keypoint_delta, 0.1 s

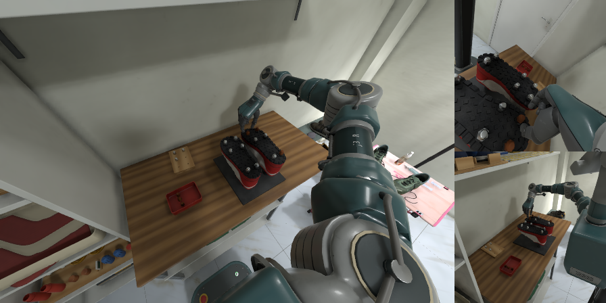R 94 459 539, 0 100 -1, -84 0 -54, 21, tips 15 22 124, 15 72 125, 6 44 74, -10 40 66, -22 39 60. Base. Head -30 49. Camera 677, 0 76 65, 100 0 0

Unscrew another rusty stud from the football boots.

R500508501497500497504500502t500504500i500496500m500500500r500500500l501500499 B500500500
